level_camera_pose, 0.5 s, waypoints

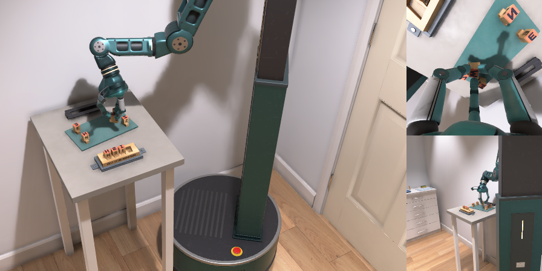R -266 1129 1448, -5 100 -1, -69 -3 73, 21, tips 0 -17 153, 15 9 154, -20 11 152. Base. Camera 2005, 3 64 76, 100 -4 0
R434782612495600499431497573021t500500500i500500500m500500500 B500500500

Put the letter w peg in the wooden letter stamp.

R444777589494600498469500595006t500509496i488492493m501500500
